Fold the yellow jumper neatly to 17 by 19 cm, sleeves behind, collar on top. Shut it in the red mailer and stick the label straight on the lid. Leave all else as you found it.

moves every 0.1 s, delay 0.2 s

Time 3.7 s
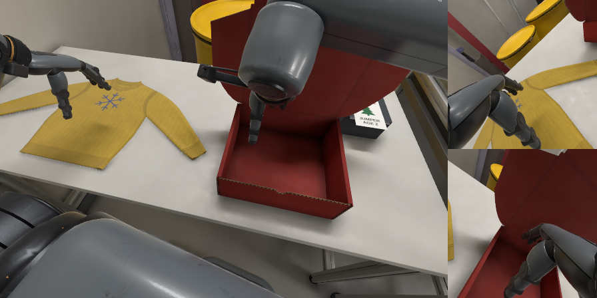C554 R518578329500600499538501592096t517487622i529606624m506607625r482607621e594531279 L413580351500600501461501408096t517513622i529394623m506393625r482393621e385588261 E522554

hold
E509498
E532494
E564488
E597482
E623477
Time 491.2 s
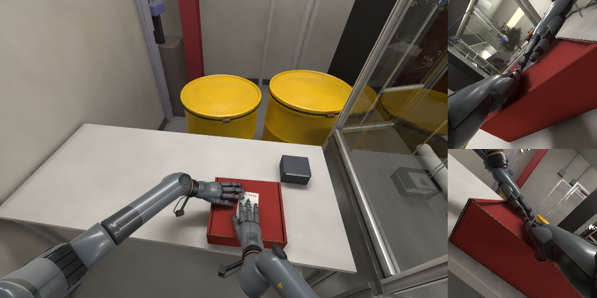C546 R516683322502594535506465594029t558603574i533644596m506655600r478645596e573622217 L493681355529594515405531491028t558397574i533357596m506347601r478356597e414613277 E507546

R500502496494500500500i500497502 Lm499502503
R500502493493500501500i500497503m500496504 Lm499502503
R500502490493500501500m500494506 Lm499502503
R500503489i500497504 Lm499502502
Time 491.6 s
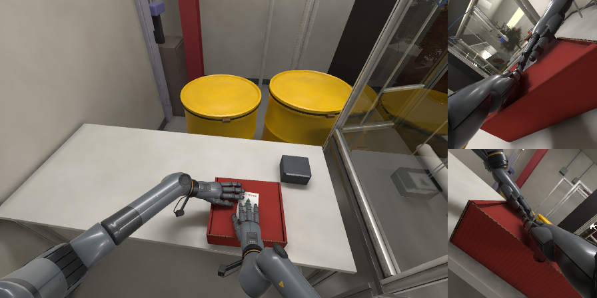C546 R516682320502595531506469595029t558603574i533643596m506654600r478644596e574622217 L493681355529594515405531491028t558397574i533357596m506347601r478356597e414613276 E507546

R499504489496500500500m500493507r500497503
R499505489496500500500m500493507r500497504e499499493 Lm499506506
R499505489i500498503m500493507 Li499503504m499501501
R499506488m500494507 Lm499501500
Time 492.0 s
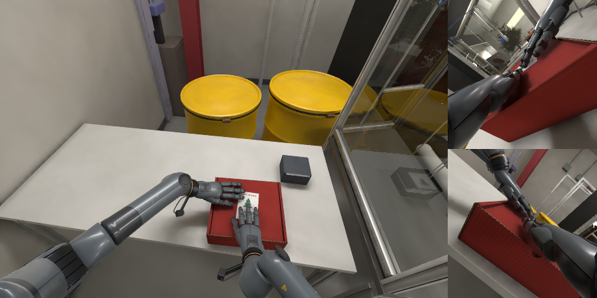C546 R515681317501596529506471596028t558603574i533642597m506653600r478644597e574621214 L493681355530594516405531491027t558397574i533358597m506348603r478356597e414613276 E507546

R499506488i500498502 Lm499500499
R500506489i500499501r500497503 Lm499500499
R500506490m500493508 Li499502502m499500499
R500506491i500498502 Lm499500498
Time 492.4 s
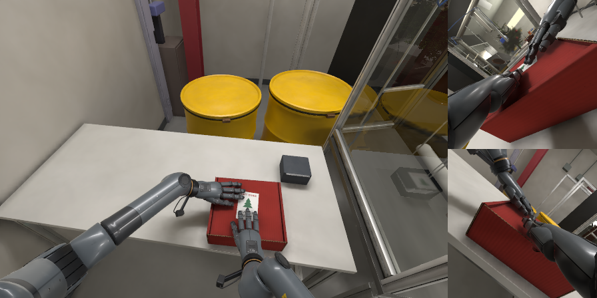C546 R515681313501596529506471596028t558603574i533643597m506654600r478644597e574621211 L493681355530594516405531491028t558397574i533358597m506348603r478356597e414613276 E507546

R500505492m500492509 Lm499501498
R500505494 Lm499501498
R500506495 Lm499504501
Lm499500498
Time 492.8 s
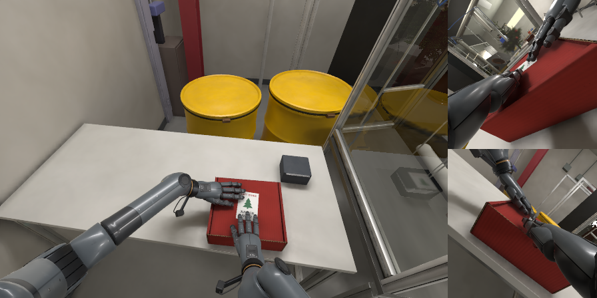C546 R514681310501596529506471596028t558603574i533642597m506654601r478644597e574620209 L493681355529594515405531491028t558397574i533357596m506347601r478356597e414613276 E507546

Lm499496495
Rr500498502 Lm499500500
Rm500491509 Lm500499501
R500505497 L500503499m500500502
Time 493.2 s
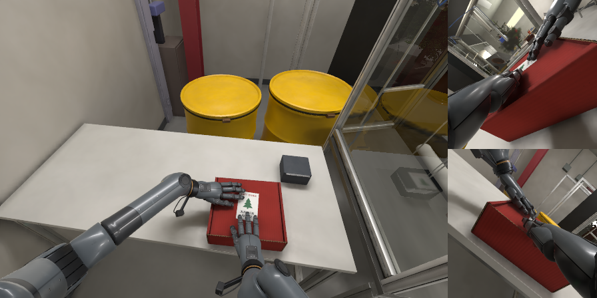C546 R514681310501596529506471596028t558603574i533643597m506654600r478644597e574620209 L493681355529594515405531491029t558397574i533357596m506346597r478356597e414613276 E507546

R500505495 L502504498498500502500m500500502
R500505493m500491509 L504505496497500501500i499504505m500501502
R500505493 L506505494496500501500i499504505
R500505493m500491509 L508505493497500502500m500502503
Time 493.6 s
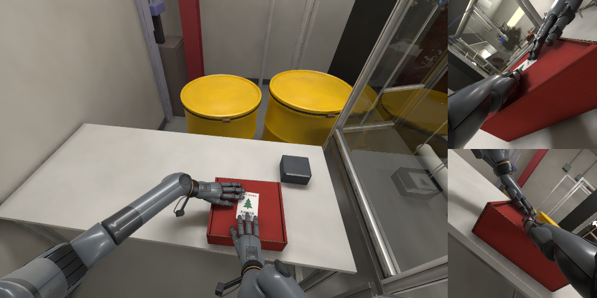C546 R514681309501596529506471596028t558603574i533642597m506653601r478644597e574620208 L494681354530595513405531490030t558397574i533356595m506346599r478356597e415613276 E507546

R501505494 L511505494498500502500
R501505495i500499501m500491509 L513505495m500503504
L513505497m500503503
Rr500499502 L513505497
